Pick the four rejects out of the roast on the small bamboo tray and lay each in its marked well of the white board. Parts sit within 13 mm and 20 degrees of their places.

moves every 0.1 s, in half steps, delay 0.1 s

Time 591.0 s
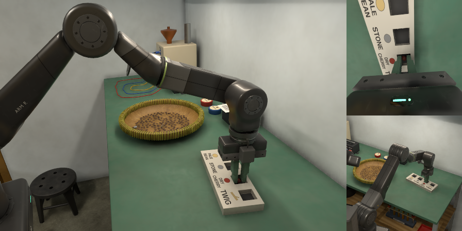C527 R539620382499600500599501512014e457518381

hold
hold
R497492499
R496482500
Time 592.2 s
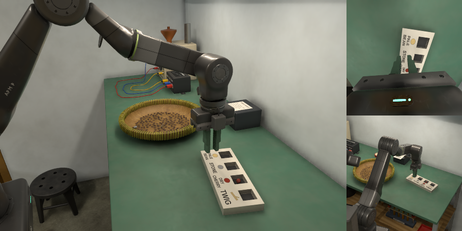C527 R520606402500600500593500536017e442503389

R416496587500462500500
R416498587500464500500
R418498586500464500500
R418498586501464502500
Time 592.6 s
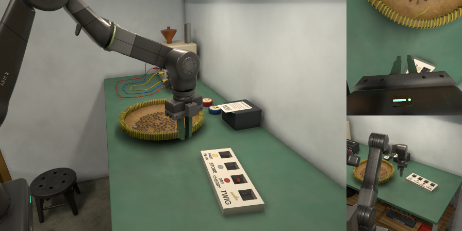C527 R502606422500600500579500561017e430496397

R418498586501464502500
R418498586500464500500
R418498586500464500500
R418500586503464501500
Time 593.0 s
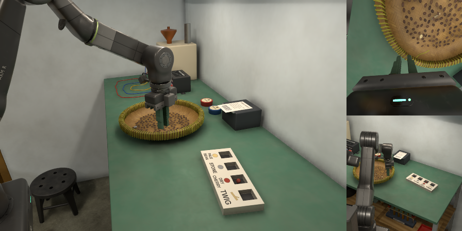C527 R482605444500600499556500583017e417492406

R418500586503464501500
R418498583500464500500
R426498576500468500500
R436500569501476502500
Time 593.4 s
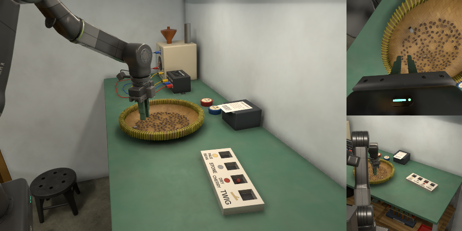C527 R466605460500600500535500594017e410492412

R449502552501486502500
R463502537502494499500
R480506518502498499500
R493512504
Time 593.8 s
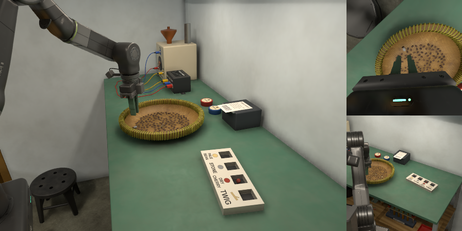C527 R456607472501600500525500597017e404493418

hold
R500502496
hold
hold
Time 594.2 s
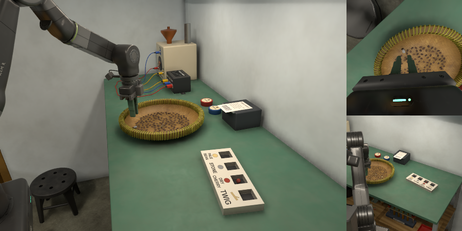C527 R456608471500600500526500597017e404493419

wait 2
R501498497
hold
R500500496
hold
R501498497
hold
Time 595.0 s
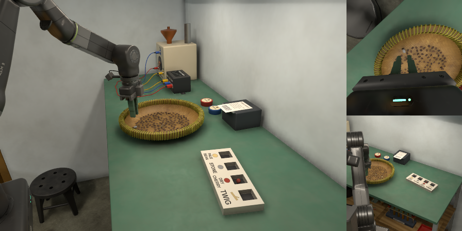C527 R456608471500600500526500597017e404493419

R499504498498498501500
R498518497497498502500
R499532498494498501500
R499540498494498501500
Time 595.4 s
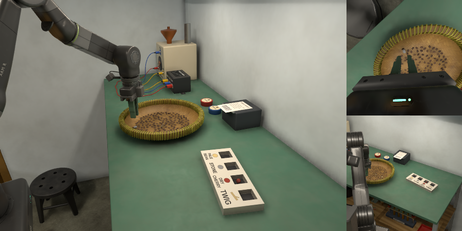C527 R456610471500600499525501597017e405494420

R498540497495498503500
R500534496
R501526497
R499514498
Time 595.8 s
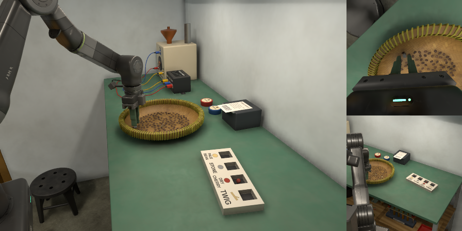C527 R456620471498600495523506597017e408500425

R499508498
R500502500
R500500500
hold
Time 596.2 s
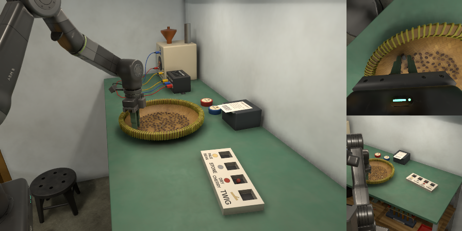C527 R456621471498600495524505597017e409500426

R499498498499500498497
hold
hold
hold
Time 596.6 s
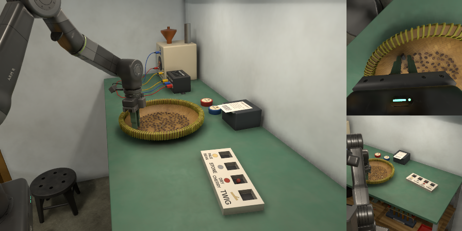C527 R456621471499600494524506597017e408501426

R499498498501500502497
hold
R501498497500500500497
hold
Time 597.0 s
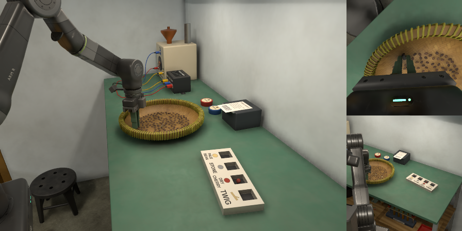C527 R456621471498600495524506597011e409501426

hold
hold
hold
hold
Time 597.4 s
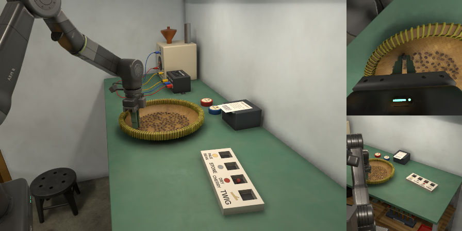C527 R456621471498600494524506597011e409501426

hold
hold
hold
hold
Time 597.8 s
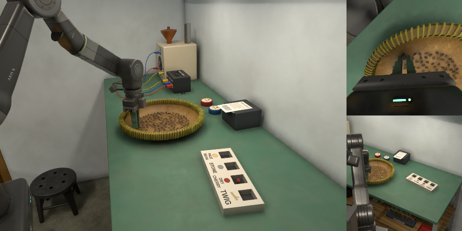C527 R456621471498600494524506597011e409501426

R499488498
R500472496
R511452487502504499500
R525438475502510499500
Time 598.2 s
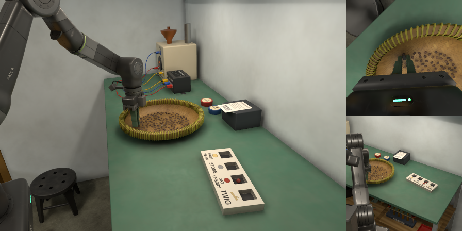C527 R457617471498600495524506597011e408498423

R548438454501522497500
R565450436501532497500
R577466424502536499500
R582476421501538497500
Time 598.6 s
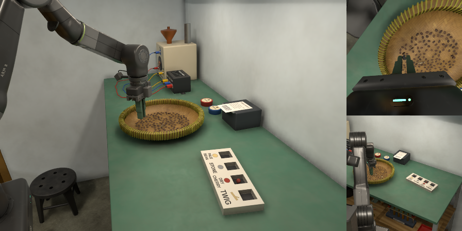C527 R468605460499600496542504591011e411493413

R582486421499538498500
R582492421501538497500
R584496420501538497500
R582498421501538497500
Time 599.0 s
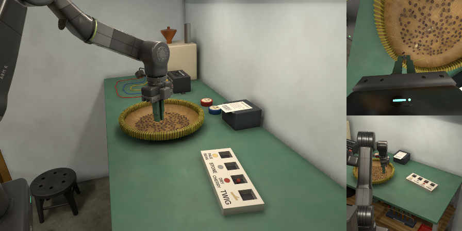C527 R487603443499600497566503575011e421494406

R583500423501538497500
R582498421501538497500
R582498421502538499500
R582498421502538499500
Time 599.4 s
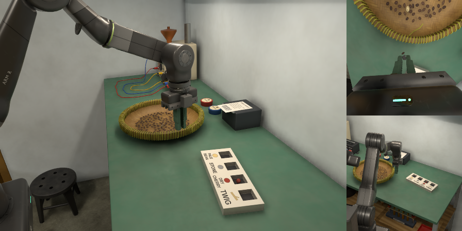C527 R503603428500600498583502555011e429497401

R582502421501538497500
R581500424501538497500
R576500427502534499500
R572502432502530499500
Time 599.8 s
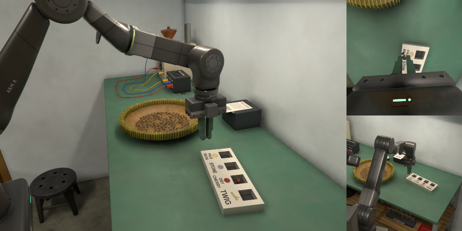C527 R524603408500600500597500525011e443505392

R558504444499520498500
R543504457499512498500
R526506474
R513508486
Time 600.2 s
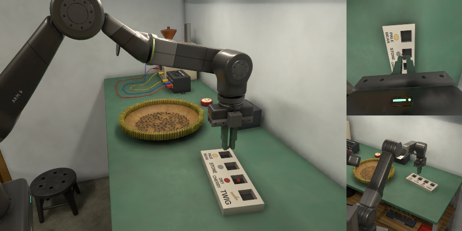C527 R535604398500600500599500512011e449511388

R504504495
hold
hold
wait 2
R497498502
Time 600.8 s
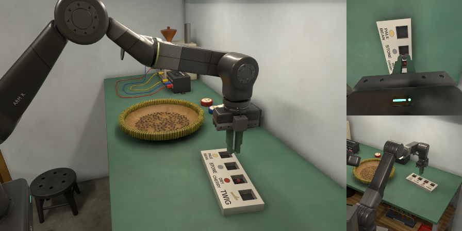C527 R537605396500600500599500512011e451512387

R495498503
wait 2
R498498501
hold
R498504501
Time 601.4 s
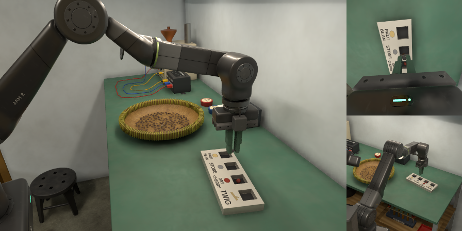C527 R537605396500600500599500512011e451512387

R498514501
R498528501
R498542501
R500546500500502500500
